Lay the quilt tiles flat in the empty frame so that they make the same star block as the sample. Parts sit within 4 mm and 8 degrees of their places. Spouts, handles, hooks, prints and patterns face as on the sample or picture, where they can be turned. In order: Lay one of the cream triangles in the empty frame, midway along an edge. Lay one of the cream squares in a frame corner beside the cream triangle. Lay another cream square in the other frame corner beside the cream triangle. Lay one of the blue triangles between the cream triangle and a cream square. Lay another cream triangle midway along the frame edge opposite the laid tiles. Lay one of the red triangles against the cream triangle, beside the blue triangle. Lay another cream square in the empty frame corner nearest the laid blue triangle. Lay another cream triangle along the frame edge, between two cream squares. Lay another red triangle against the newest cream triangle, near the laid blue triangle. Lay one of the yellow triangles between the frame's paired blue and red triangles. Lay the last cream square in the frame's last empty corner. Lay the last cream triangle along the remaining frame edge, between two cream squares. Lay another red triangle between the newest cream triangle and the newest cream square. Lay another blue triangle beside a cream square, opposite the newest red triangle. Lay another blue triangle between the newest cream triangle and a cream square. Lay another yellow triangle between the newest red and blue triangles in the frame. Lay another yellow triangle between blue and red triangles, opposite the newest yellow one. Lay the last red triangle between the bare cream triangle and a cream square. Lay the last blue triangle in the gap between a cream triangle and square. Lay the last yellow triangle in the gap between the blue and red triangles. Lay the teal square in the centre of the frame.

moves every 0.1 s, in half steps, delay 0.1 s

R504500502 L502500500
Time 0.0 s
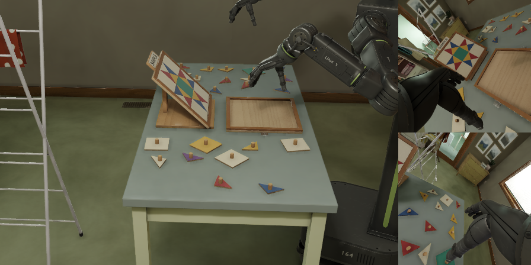C529 R545638728500600500411500545080t513490603i518589604m503590605r489590602l476588586e626586764 L554653605500600500589500455081t513510603i518411604m503410605r489410602l476412586e634643564

hold
Ri501500500r500491501l500498501
R502502500m501500500r500464495l502480506
Ri502500500m502500500r502446473l505455497
Rr502456456l506448473
Rl504466460
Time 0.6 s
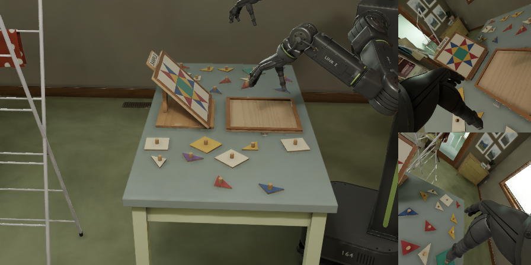C529 R545639728500600500411500545080t513490603i519589604m505590605r490544588l479555590e626586764 L554653605500600500589500455081t513510603i518411604m503410605r489410602l476412586e634643564

hold
Rl500500487
Rr500500498l501500498
Rr500500498l500500498
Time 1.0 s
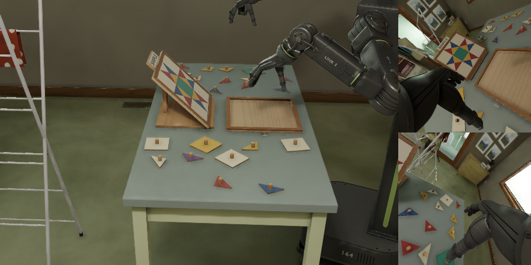C529 R545639728500600500411500545080t513489603i520589604m505590605r491533558l482532552e626586764 L554653605500600500589500455081t513510603i518411604m503410605r489410602l476412586e634643564

Li501500500r500509501l500502501
Rr500500498 Lm501500500r500536496l502520506
Li502500500m502500500r502554473l505545497
Lr502545457l506552474
Rr500500499 Lr502522461l504534460
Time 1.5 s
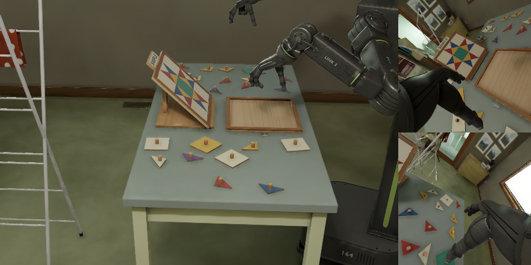C529 R545639728500600500411500545080t513489603i520589604m505590605r491533557l482532550e626586764 L554653605500600500589500455081t513510603i519411604m505410605r491463579l480456584e634643564

hold
Ll500500487
Lr500500498l501500498
Lr500500498l500500498 B502502505
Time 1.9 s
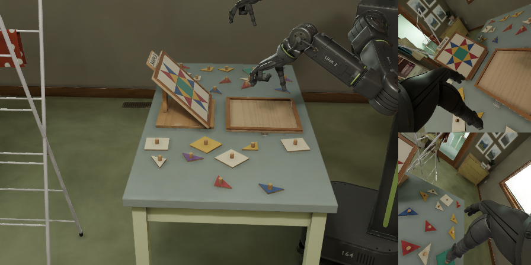C529 R545639728500600500411500545080t513489603i520589604m505590605r491533556l482532550e626586764 L554653605500600500589500455081t513511603i520411604m505410605r491467558l482468553e634643564

Ll500500498 B505507517
L502502500 B510514532
Lr500499499l500500499 B515520547
B519525559
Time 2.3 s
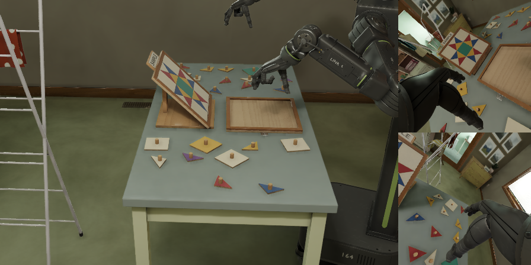C529 R535638714500600500407500537080t513489603i520589604m505590605r491533556l482532550e613586756 L556653592500600500593500463081t513511603i520411604m505410605r491467557l482468551e638643557

R500502498 B521528566
B522530569
Lr500500499 B522529568
B520526563
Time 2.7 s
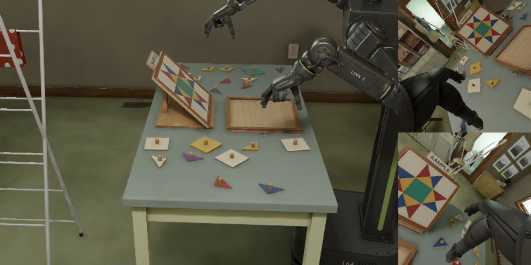C529 R517639676500600500402500518080t513489603i520589604m505590605r491533556l482532550e585586734 L561653561501600500598499482081t513511603i520411604m505410605r492467556l482467550e649644544

B516522553
B512517540
B508510524
hold
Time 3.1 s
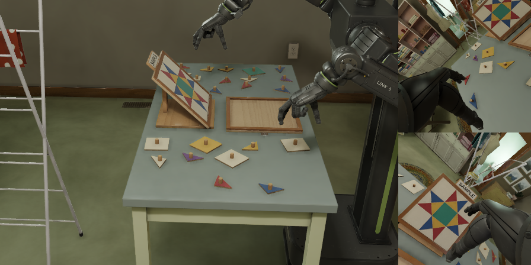C529 R510639653500600501400500506080t513489603i520589604m505590605r491533556l482532550e572585720 L568653544500600500600500494081t513511603i520411604m505410605r492467555l482468550e657644538

hold
hold
hold
hold
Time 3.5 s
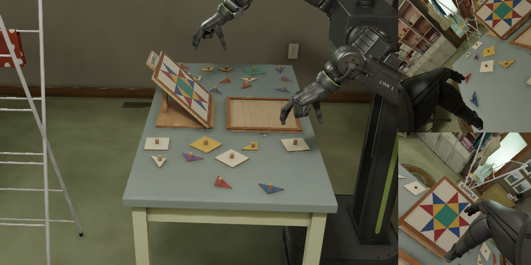C529 R510638653500600500400500505080t513489603i520589604m505590605r491533556l482532550e570586718 L568653544500600500600500494081t513511603i520411604m505410605r492467555l482468550e658644538

hold
hold
L502500504
hold
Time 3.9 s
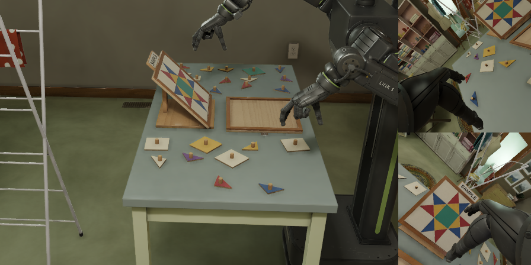C529 R510639652500600500400500505080t513489603i520589604m505590605r491533556l482532550e570586718 L568653544500600500600500494081t513511603i520411604m505410605r492467555l482468550e658643538

hold
hold
hold
L500502504
L492506510502502502500
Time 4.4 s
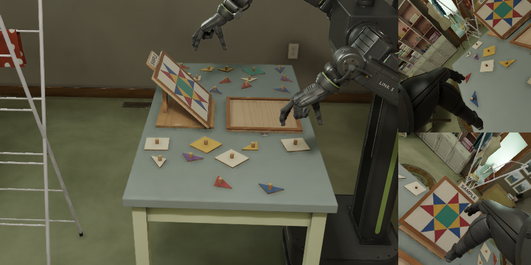C529 R510639652500600500400500505080t513489603i520589604m505590605r491533556l482532550e570586718 L568653544500600500600500494081t513511603i520411604m505410605r492467555l482468550e658643538

L484512518506502502500e482510496
L472518526510504502500e470518494
L460522534512506504500e460526494
L450526545514508504500e450528495
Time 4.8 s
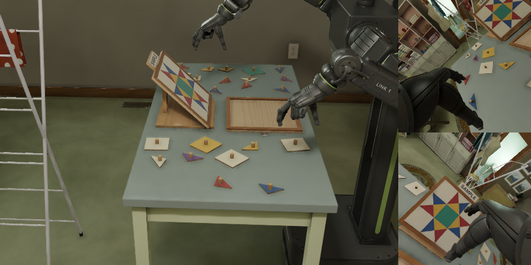C529 R510638652500600500400500505080t513489603i520589604m505590605r491533556l482532550e570586718 L566655546500600503600500493081t513511603i520411604m505410605r492467555l482468550e656645537

L441528557516508504500e442528493
L435528569518510504500e432526493
L429528577518512504500e424524493
L425526585516514504500e418520495
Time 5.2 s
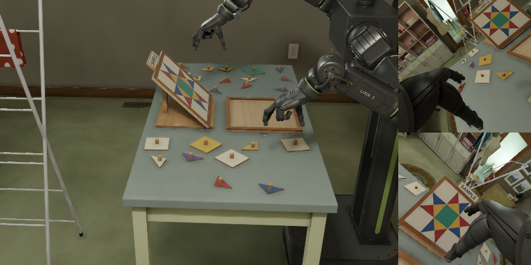C529 R510639652500600500400500505080t513489603i520589604m505590605r491533556l482532550e570586718 L557659554499599511599502489081t513511603i520411604m505410605r492467555l482468550e647649536

L423524591512514504500e412512495
L423520595510514502500e408502495
L427518593506514502500e410492495
L433514589502512502500e412482497
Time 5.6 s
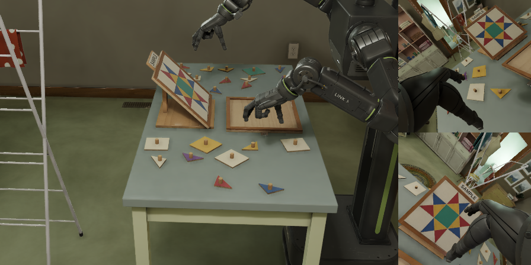C529 R510639652500600500400500505080t513489603i520589604m505590605r491533556l482532550e570586718 L543663569499598519598504481081t513511603i520411604m505410605r492467555l482468550e630651535

L439514579498510500500e418474497
L447514569496506500500e426466497
L453516553492504500500e434458497
L458518536490500500500e444452497
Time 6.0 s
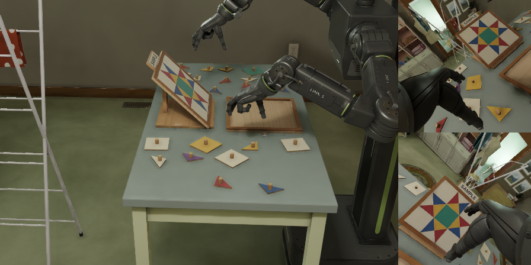C529 R510639652500600500400500505080t513489603i520589604m505590605r491533556l482532550e570585718 L534665580501598518597504476081t513511603i520411604m505410605r492467555l482468550e620648535

L464518518488496500500e458448494
L472518502486492500500e468446494
L478520488486490500500e478446494
L482518476486488500500e486450494
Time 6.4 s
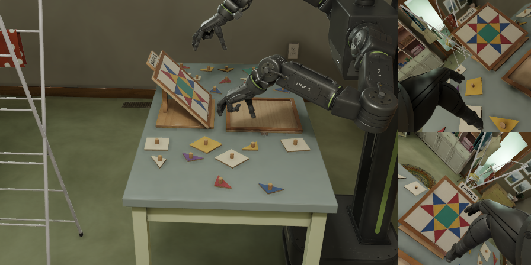C529 R510639652500600500400500505080t513489603i520589604m505590605r491533556l482532550e570586718 L527669584501599511597501478081t513511603i520411604m505410605r492467555l482468550e612638534

L486518466488486500500e494452494
L492518460488484500500e502462494
L496518458490484500500e506468494
L500516458492486500500e506474496
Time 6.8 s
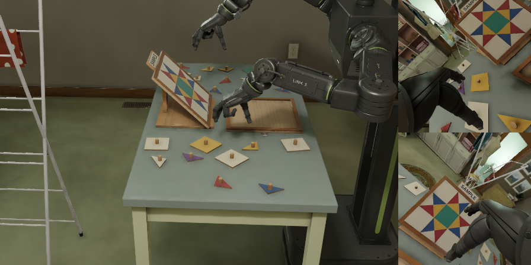C529 R510638652500600500400500505080t513489603i520589604m505590605r491533556l482532550e570585718 L525671578501600504599500485081t513511603i520411604m505410605r492467555l482468550e612631533

L502514462494488500500e508478496
L502512466496488500500e506482496
L504510474496490500500
L504508482
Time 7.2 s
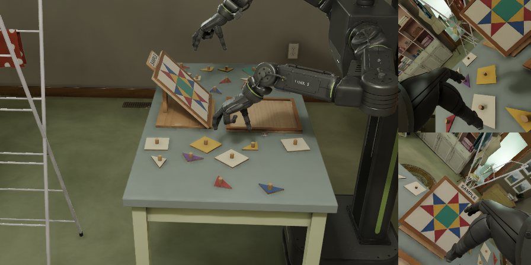C529 R510639652500600500400500505080t513489603i520589604m505590605r491533556l482532550e570585718 L524674572500600501600500492081t513511603i520411604m505410605r492467555l482468550e613628532

L504504490
hold
hold
hold
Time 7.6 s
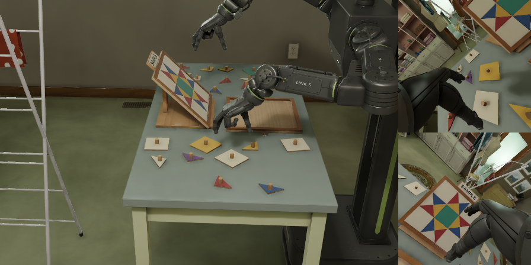C529 R510638652500600500400500505080t513489603i520589604m505590605r491533556l482532550e570585718 L525674570500600500600500494081t513511603i520411604m505410605r492467555l482468550e614627532

hold
hold
hold
L504502504
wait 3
L502500502
R506504502496502498500
R512508498486504492500
R522516494472510482500e498508522
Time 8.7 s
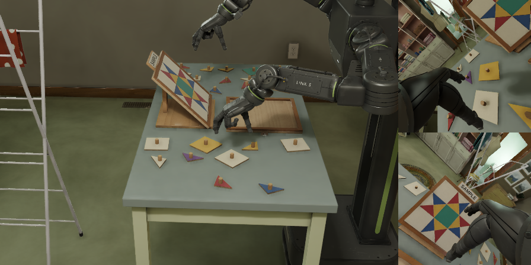C529 R510639652500600500400500505080t513489603i520589604m505590605r491533556l482532550e570586718 L525674570501600500600500494081t513511603i520411604m505410605r492467555l482468550e614627532

R534522490454516471500e498510534
R546522483436524459500e501514550
R556514479417536445500e501520566
R562498475399548431500e503528582
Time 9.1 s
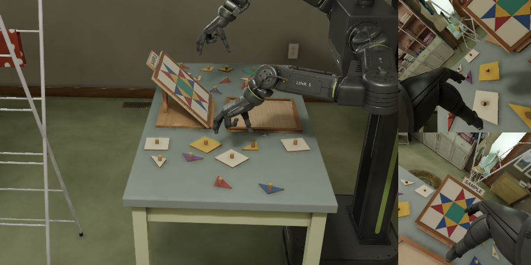C529 R515642649515595473403519512080t513489603i520589604m505590605r491533556l482532550e570588725 L525674570501600500600500494081t513511603i520411604m505410605r492467555l482468550e614627532

R562476475385562417500e509534594
R554450483375578403500e515542604
R534422502367590387500e525548614
R508402530363602372500e533556620
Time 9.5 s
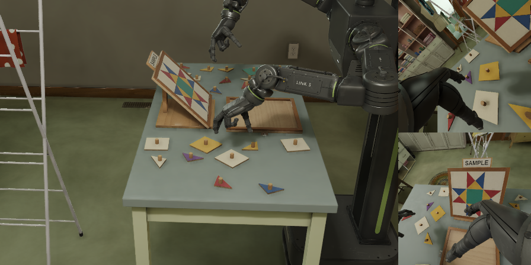C529 R524638643530558424422560516080t513489603i520589604m505590605r491533556l482532550e571591737 L525674570501600500600499494081t513511603i520411604m505410605r492467555l482468550e614627532

R477394566358612358500e545560624
R447406611358620346500e557564623
R426434655358624336500e569568621
R420478693360624328500
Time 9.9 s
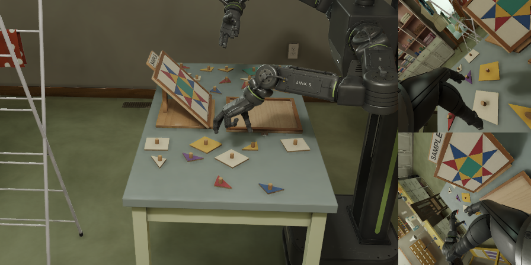C529 R522620649486478403485597480080t513489603i520589604m505590605r491533556l482532550e578599755 L525674570500600500600500494081t513511603i520411604m505410605r492467555l482468550e614627532

R430530719362624326500
R457580730366622325500e601566599
R495626726372620327500e607560587
R538656708382616333500e611552575
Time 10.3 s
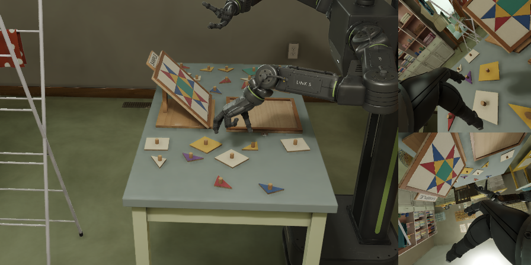C529 R507619683409478466521546414080t513489603i520589604m505590605r491533556l482532550e591610773 L525674570500600500600500494081t513511603i520411604m505410605r492467555l482468550e614627532

R582672679392610341500e609546561
R618670643404602351500
R641656608418594363500
R653634578431582377500
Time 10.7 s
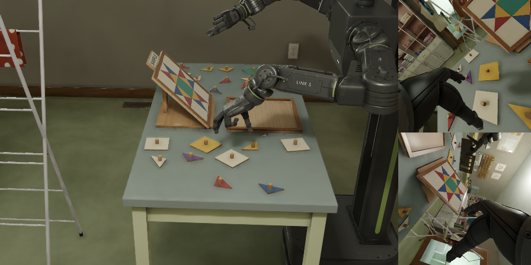C529 R519650717426565515465481408080t513489603i520589604m505590605r491533556l482532550e613619785 L525674570500600500600500494081t513511603i520411604m505410605r492467555l482468550e614627532

R653606552443570391500
R640582534455558406500
R618558519467546424500
R588538509477532444500
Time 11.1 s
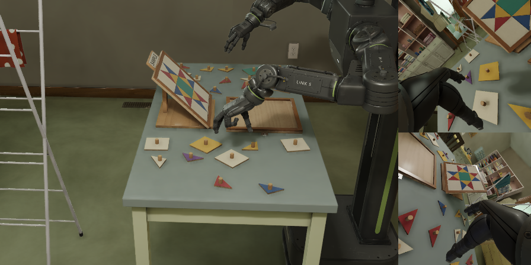C529 R544668725480598507424489435080t513489603i520589604m505590605r491533556l482532550e625622788 L525674570500600500600500494081t513511603i520411604m505410605r492467555l482468550e614627532

R556522503486520464500
R530512502
hold
hold
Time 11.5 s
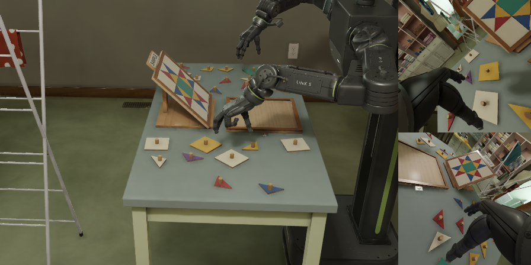C529 R553671726500600500416500445080t513489603i520589604m505590605r491533556l482532550e628623789 L525674570501600500600500494081t513511603i520411604m505410605r492467555l482468550e614627532

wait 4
R502502500
hold
hold
R504556502t500504501i500493501m500496500 L502546500t500496501i500507501m500504500
R504604502t500509501i500488501m500491500 L500586502500498502500t500491501i500512501m500509500
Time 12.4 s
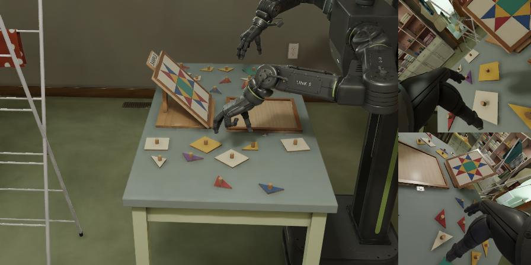C529 R554672726500600500416500445080t513489603i520589604m505590605r491533556l482532550e628623789 L525674570500600500600500494081t513511603i520411604m505411605r492467555l482468550e614628532

R504616502t500511501i500486501m500488500 L502598502t500489501i500514501m500512500
R504592500t500513500i500488500m500488500 L502580502t500487500i500512500m500512500
R504556500t500512500i500489500m500488500 L504550500t500488500i500511500m500512500
R504532500t500512500i500489500m500488500 L504528500t500488500i500511500m500512500
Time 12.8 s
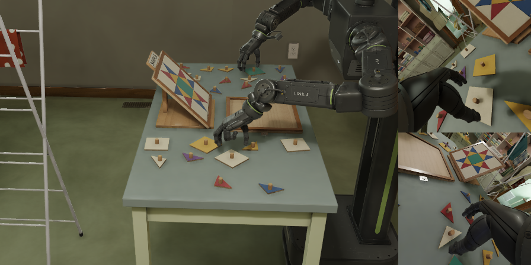C529 R554688726500600500416500445058t513503605i520572606m505576605r491533556l482532550e626626788 L525688570500600500600500495059t513497605i520428606m505424605r492467555l482468550e613631533

Rt500513500i500489500m500488500 Lt500487500i500511500m500512500
Rt500512500i500495500m500488500 Lt500488500i500505500m500512500
Rt500509500i500494500m500495500 Lt500491500i500506500m500505500
Rt500503500m500495500 Lt500497500m500505500
